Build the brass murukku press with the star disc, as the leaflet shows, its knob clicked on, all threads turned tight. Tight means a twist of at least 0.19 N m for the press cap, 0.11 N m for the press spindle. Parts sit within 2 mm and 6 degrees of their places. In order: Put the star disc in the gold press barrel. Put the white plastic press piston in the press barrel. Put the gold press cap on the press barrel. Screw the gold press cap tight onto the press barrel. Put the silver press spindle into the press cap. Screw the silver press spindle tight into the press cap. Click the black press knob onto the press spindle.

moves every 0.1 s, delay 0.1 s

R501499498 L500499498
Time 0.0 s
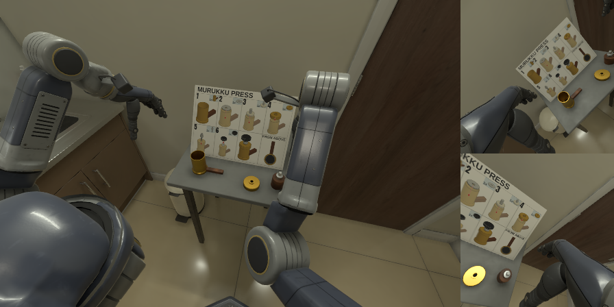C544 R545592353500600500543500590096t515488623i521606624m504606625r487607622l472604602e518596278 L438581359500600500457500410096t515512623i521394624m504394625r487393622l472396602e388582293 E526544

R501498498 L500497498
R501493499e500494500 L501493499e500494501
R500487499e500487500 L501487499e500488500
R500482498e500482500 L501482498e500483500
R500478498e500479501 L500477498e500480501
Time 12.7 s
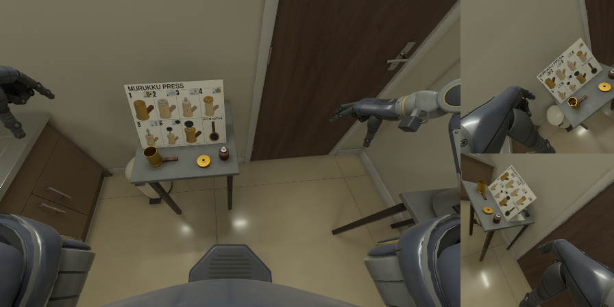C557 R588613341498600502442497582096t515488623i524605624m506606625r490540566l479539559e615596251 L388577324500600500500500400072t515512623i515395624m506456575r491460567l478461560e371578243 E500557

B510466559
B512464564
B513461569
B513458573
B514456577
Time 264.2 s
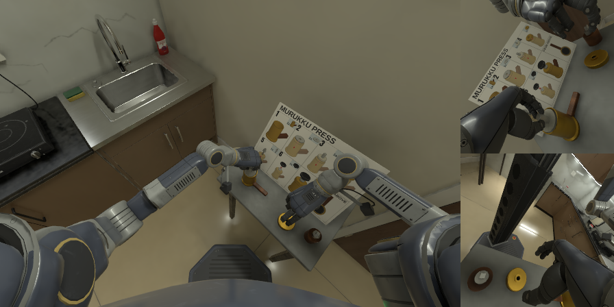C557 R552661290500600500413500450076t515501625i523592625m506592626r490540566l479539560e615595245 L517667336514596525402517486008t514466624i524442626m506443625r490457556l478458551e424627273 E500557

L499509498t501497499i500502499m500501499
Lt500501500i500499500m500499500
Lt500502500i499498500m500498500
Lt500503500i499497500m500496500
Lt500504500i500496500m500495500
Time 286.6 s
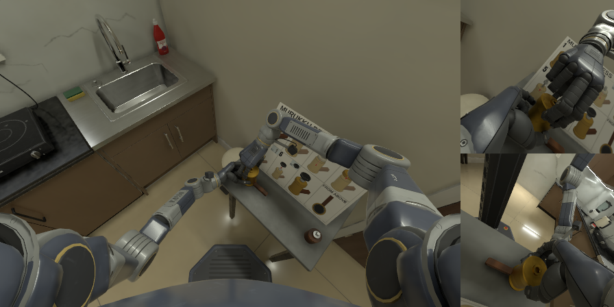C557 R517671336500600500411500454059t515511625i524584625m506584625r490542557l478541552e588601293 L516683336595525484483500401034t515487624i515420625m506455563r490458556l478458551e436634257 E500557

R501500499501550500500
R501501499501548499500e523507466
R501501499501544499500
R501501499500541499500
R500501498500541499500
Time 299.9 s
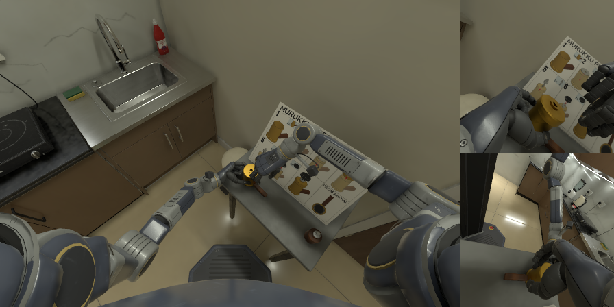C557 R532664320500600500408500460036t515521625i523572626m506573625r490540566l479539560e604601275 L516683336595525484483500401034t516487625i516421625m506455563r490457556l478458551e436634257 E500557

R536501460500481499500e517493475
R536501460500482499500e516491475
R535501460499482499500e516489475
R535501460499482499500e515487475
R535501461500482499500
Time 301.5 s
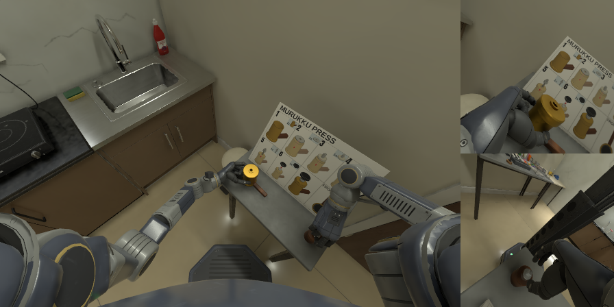C557 R572669277500600500457500410036t515521625i523572626m506573625r490540566l479539560e618589245 L516683337595526484483500401034t516487625i516421625m506455563r490457556l478458551e436634258 E500557

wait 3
R498499499
hold
hold
R500500500
hold
R499502499
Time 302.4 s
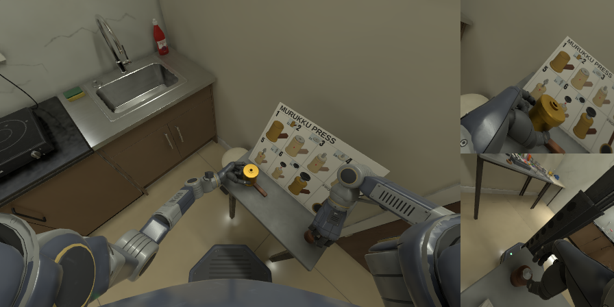C557 R572669277500600500457500410036t515521625i523572626m506573625r490540566l479539560e618589245 L516683337595526484483500401034t516487625i516421625m506455563r490457556l478458551e436634258 E500557

R499507499
R500512499e499503505
R500515499
R499515499
R499513499
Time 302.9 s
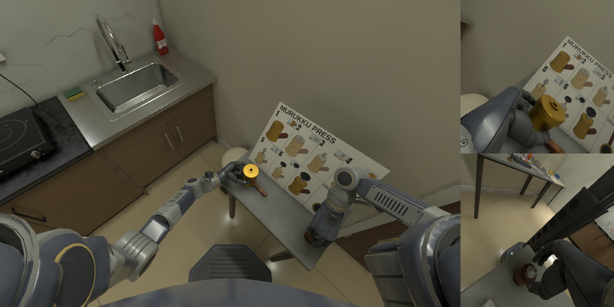C557 R572675277500600500457500410036t515521625i523572626m506573625r490540566l479539560e617591247 L516682337595526484483500401034t516487625i516421625m506455563r490457556l478458551e436634257 E500557

R500509499
R499504499
R499501499
hold
Rt500505500i500495500m500497500
Rt500506500i500494500m500495500 Lt502474495
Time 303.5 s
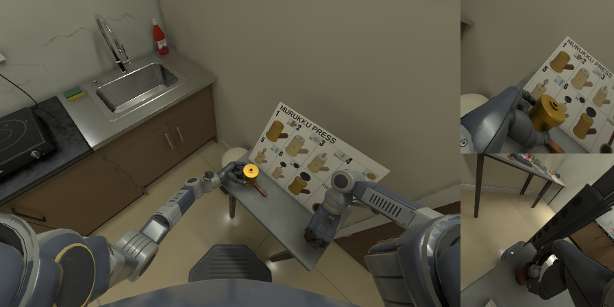C557 R572678277500600500457500410036t515521625i523572626m506573625r490540566l479539560e617592247 L516682337595526484483500401034t516487625i516421625m506455563r490457556l478458551e436634258 E500557

Rt500506500i500493500
Rt500505500i500493500m500495500
Rt500505500i500494500m500495500
Rt500505500i500498500m500495500
Rt500500499i500499499m500495500
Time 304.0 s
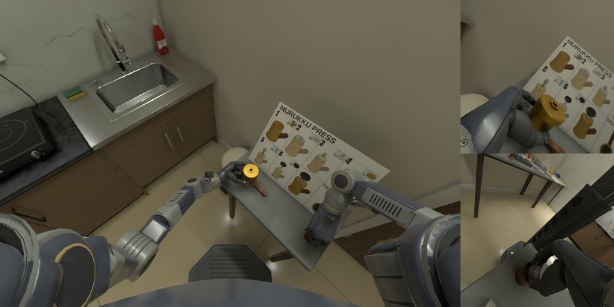C557 R572678277500600500457500410021t515528625i524564626m506565625r490540566l479539560e617592247 L516682337595526484483500401034t515487624i515421625m506455563r490457556l478458551e436634258 E500557

Rt500502499i500496499m500499500
Rt500508498i499493498m500498499r500500499l500500499
Rt501514497i499492498m500496498r500500497l500500497
Rt501516496i499492498m500495498l501500497
Rm500495498r500500497
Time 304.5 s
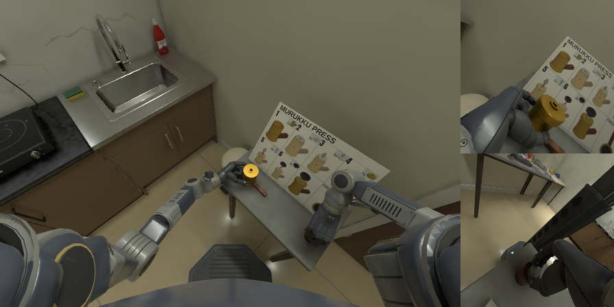C557 R572678277500600500457500410019t515529625i524562626m506563625r490540565l479539558e617592247 L516682337595526484483500401034t515487624i515421625m506455563r490457556l478458551e436634258 E500557

Rr500500497l501501497
Rm500494497r500500497
Rt502515496i498491497r500500497
R499498499r500500497l500500498
R499491499l500500498
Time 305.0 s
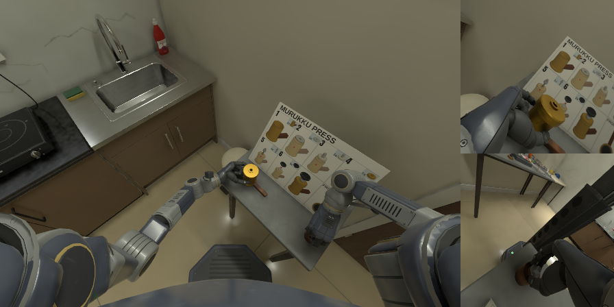C557 R572678277500600500457500410019t515529625i524562626m506563625r490540560l479540555e617592247 L516682337595526484483500401034t515487624i515421625m506455563r490457556l478458551e436634258 E500557

R499482499t503516496r500501497l500500498
R500472500l500501498
R500465500
R499468499
R499476499t502516495r499501499l500501499
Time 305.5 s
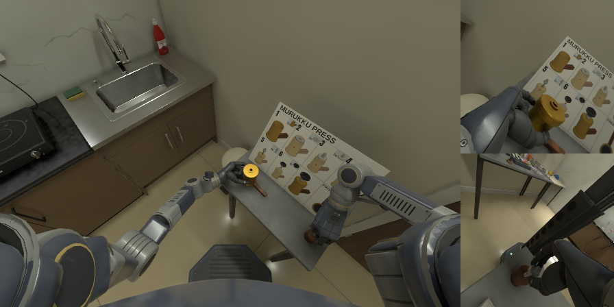C557 R572665277500600500457500410019t515529625i524562626m506563625r491541557l479541552e619586245 L516682337595525484483500401034t515487624i515421625m506455563r490457556l478458551e436634257 E500557

R499487499
hold
Rr500502499
hold
R499498499
R499489499
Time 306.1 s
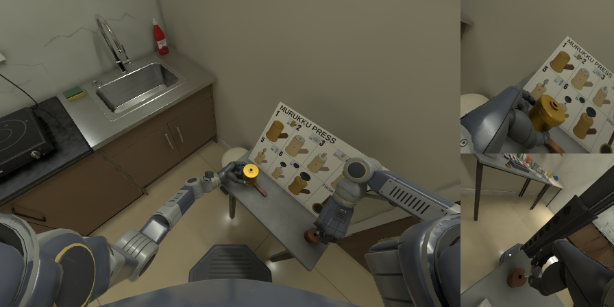C557 R572660277500600500457500410018t515530625i524562626m506563625r490543556l478542551e620584244 L516682337595526484483500401034t515487624i515421625m506455563r490457556l478458551e436634258 E500557

R498479501500499500500
R488477512500495500500e501492523
R475480525500490500500
R467488534500487500500
R463496538500485500500
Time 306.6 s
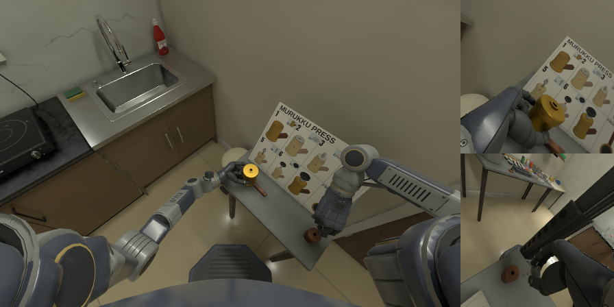C557 R565651285500600500467500406018t515530625i524562626m506563625r490543556l478542551e618583261 L516683337595526484483500401034t515487624i515421625m506455563r490457556l478458551e435634258 E500557

R462499538500484500500
R462499538500484500500e468503562
R462499538501485500500e463500558
R462499539501485500500e459497553
R462500539501484500500e454487552
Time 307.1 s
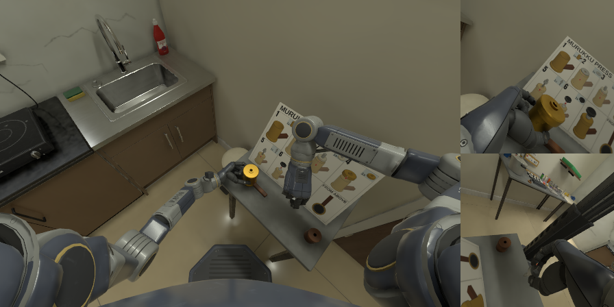C557 R545651306500600499495499400018t515530625i524562626m506563625r490543556l478542551e600585293 L516682336595525484483500401034t515487624i515421625m506455563r490457556l478458551e436634257 E500557

R462499538501484500500e451483547
R463499539501484500500e447489539
R463499538501485501500e445494531
R465499536501485501500e444495525
R468500533501486500500e446495518
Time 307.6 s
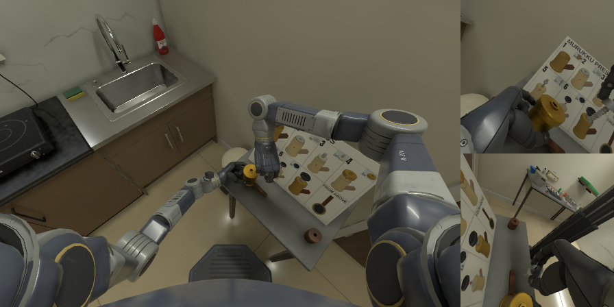C557 R525651327500600499524499403018t516530625i524562626m506563625r490543556l478542551e571579313 L516683336595525484483500401034t515487624i515421625m506455563r490457556l478458551e436634257 E500557

R478505523501491500500e459498511
R489509511501495500500
R497507503
R500502500
hold
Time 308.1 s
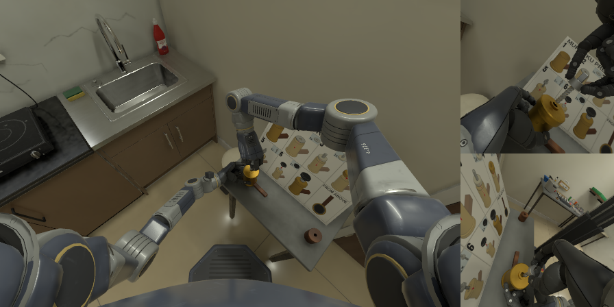C557 R517654336500600500536500407018t516530625i524562626m506563625r490543556l478542551e559579316 L516683336595525484483500401034t516487624i516421625m506455563r490457556l478458551e436634257 E500557

hold
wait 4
R501499498
hold
hold
hold
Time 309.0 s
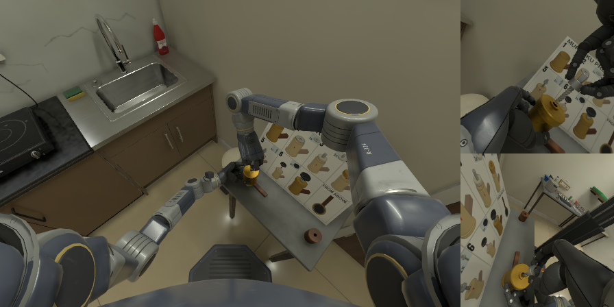C557 R517654336500600500536500407018t516530625i524562626m506563625r490543556l478542551e559579316 L516683336595525484483500401034t516487624i516421625m506455563r490457556l478458551e436634257 E500557

R502502499t502517495i498490497
R503505498t503518494m500493497
R502506497i498489497
R500506497500501500500
R499504498500508500500
R499501499500517500500
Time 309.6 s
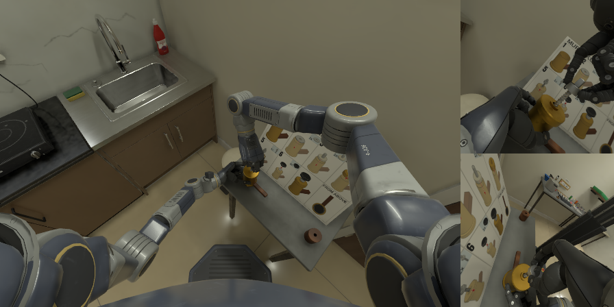C557 R518656336500600500534500406018t516530624i524562626m506563625r490543556l478542551e560581315 L516683336595525484483500401034t516487624i516421625m506455563r490457556l478458551e436634257 E500557

R500501498500526500500
R500501498500535500500e521508493
R500501499500543500500
R500501499500549501500e538512483
R500501499500552501500
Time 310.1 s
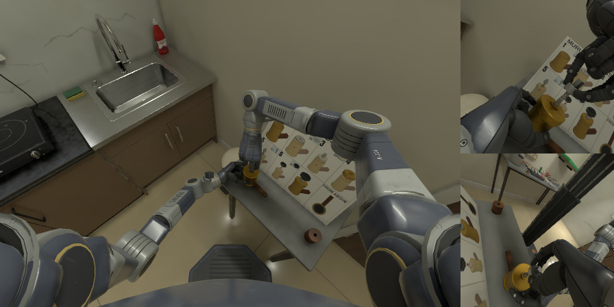C557 R518657336501600500474500404018t516530624i524562626m506563625r490543556l478542551e574586310 L516683336595525484483500401034t516487624i516421625m506455563r490457556l478458551e436634257 E500557

R500502499500552500500e543514473
R499502500500552500500
R500501500501552500500e540513465
R500502500501552500500
R500502500500552500500e531506466
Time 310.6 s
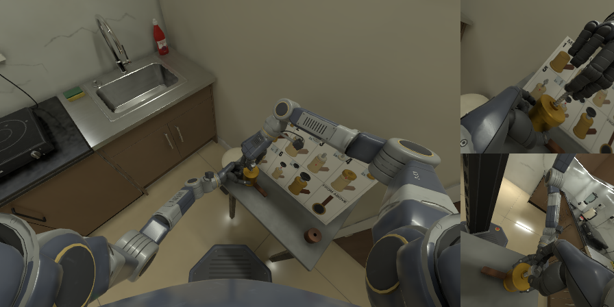C557 R517657336501600500406501467018t516530624i524562626m506563625r490543556l478542551e595593293 L516682337595525484483500401034t516487624i516421625m506455563r490457556l478458551e436634257 E500557

R501502500501548500500
R501502500501544500500e517506474
R501502500500541500500e508516474
R500502500500540500500
R500502499501540500500e493530476
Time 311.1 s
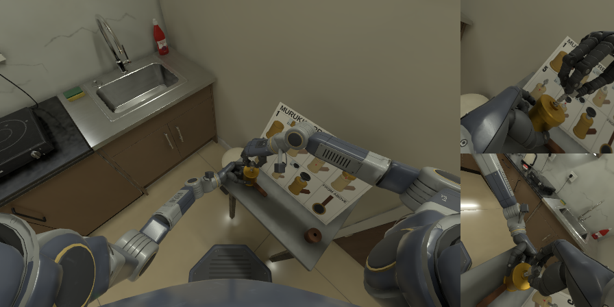C557 R517658336500600499413500549018t516530624i524562626m506563625r490543556l478542551e603599279 L516683337595526484483500401034t516487624i516421625m506455563r490457556l478458551e436634258 E500557

R500502499501543499500
R501502500500546499500
R501502500500549499500
R501502500500551499500
R501502500500552499500t501518494m499493498e449531499
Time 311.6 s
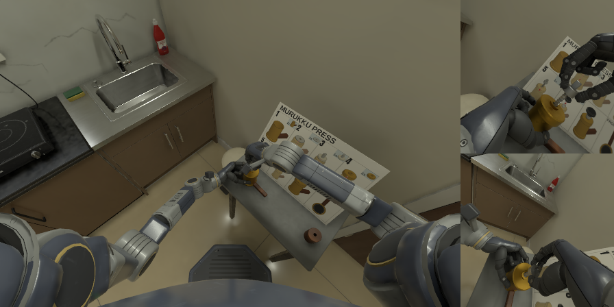C557 R517658336499600499478500598018t516530624i524562626m506563625r490543556l478542551e586621267 L516683337595526484483500401034t515487624i516420625m506455563r490457556l478458551e436634258 E500557

R501502499500552498500
R502502499500549498500e457510519
R502502498500543499500
R502501498500534499500
R501502498500525499500t501517495i498491497m500494498
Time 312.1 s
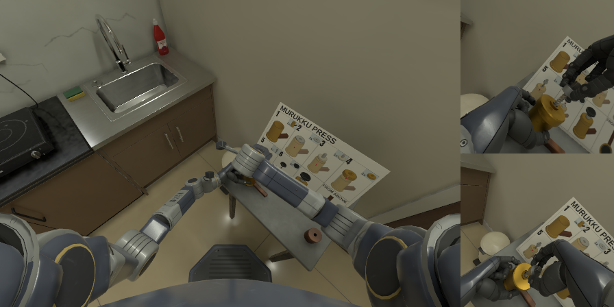C557 R518658336499600500560501580018t516530624i524562626m506563625r490543556l478542551e566627275 L516683336595525483483500401034t516487624i516420625m506455563r490457556l478458551e436634258 E500557

R501501498500515499500t501508498i499496499m500497499
R501501498t500499500i500501500m500501500
Rt500498500i500502500m500502500
R500501498499499499500t500497500i500503500m500503500
R500501498499493499500t500497500i500504500m500504500
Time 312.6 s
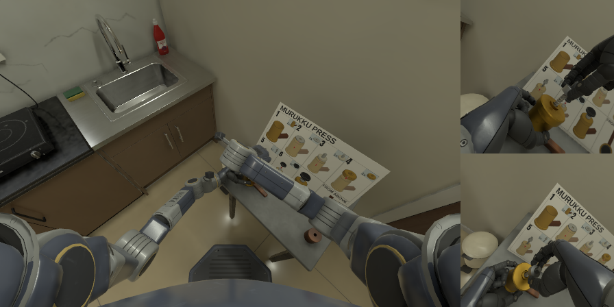C557 R518658336499600500573500568022t516527624i524564626m506565625r490543556l478542551e562626277 L516683336595525484483500401034t516487624i516421625m506455563r490457556l478458551e436634257 E500557

R500500499500486500500t500493500i500511499m500507500r500499502l500499501e512501493
R500499499500477500500t500495500i500509499r500498506l501498505
R500499499500468500500i500505499r500498504l500499504e524502480
R500499499500459500500r500497504l500499503e532499476
R501499499500453500500r500498504l500500502e540492479
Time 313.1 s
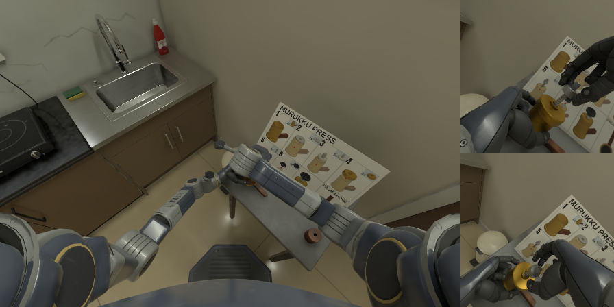C557 R517659336500600499540500592036t516521624i524573625m506572625r490541560l478540555e573627269 L516683336595525484483500401034t516487624i516421625m506455563r490457556l478458551e436634257 E500557

R501499499500450500500e546483488
R500500499500449501500
R500500499500451501500r500500502l500500502e549462511
R501500499500452500500
R501499500500455500500r500501501
